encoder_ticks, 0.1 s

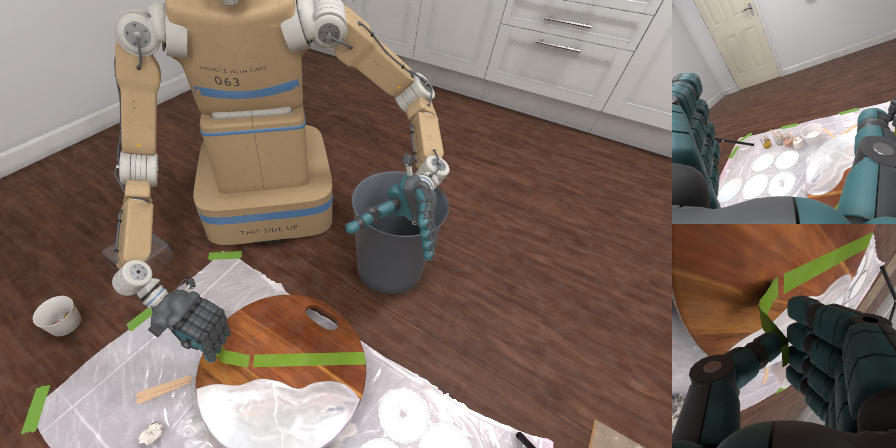R joints 44 20 61 66 -53 -93, 715 -157 145, 42 61 -67, 8 71 70, 3, tips 0 -15 181, 43 14 184, 14 14 184, -14 14 184, -43 14 184. L joints 15 52 98 -21 31 140, 672 309 466, 76 -64 5, -60 -73 -33, 156, tips 0 97 180, 43 -93 183, 14 -93 183, -14 -93 183, -43 -93 183. Torso joints 14. Camera 1235 99 1095, -69 11 -72, 15 99 0
2544,2275,2742,2796,1442,986,3,0,-15,181,43,14,184,14,14,184,-14,14,184,-43,14,184,2222,2644,3165,1806,2401,3643,156,0,97,180,43,-93,183,14,-93,183,-14,-93,183,-43,-93,183,14

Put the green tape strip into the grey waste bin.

2538,2264,2798,2777,1425,1038,2,0,-15,181,43,13,183,14,13,183,-14,13,183,-43,13,183,2222,2644,3165,1806,2401,3644,156,0,97,180,43,-93,183,14,-93,183,-14,-93,183,-43,-93,183,14
